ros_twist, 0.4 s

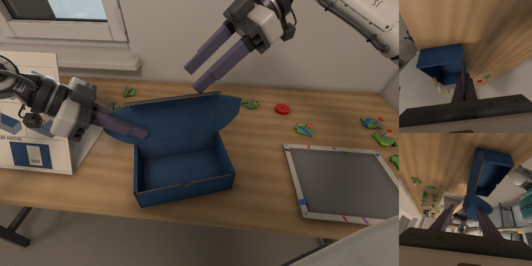R 488 -156 242, 9 75 -66, -99 13 0, 69. L 498 -19 118, -8 -74 -67, 99 -13 3, 3. Base. Camera 145 -30 444, 65 -26 -71, -37 -93 0

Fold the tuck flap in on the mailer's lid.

right_twist: {linear: {x: -0.018, y: 0.001, z: -0.058}, angular: {x: 0.00, y: 0.00, z: 0.00}}
right_gripper: {position: 0.070}
left_twist: {linear: {x: 0.000, y: 0.000, z: 0.000}, angular: {x: 0.00, y: 0.00, z: 0.00}}
left_gripper: {position: 0.000}
cmd_vel: {linear: {x: 0.000, y: 0.000}, angular: {z: 0.000}}
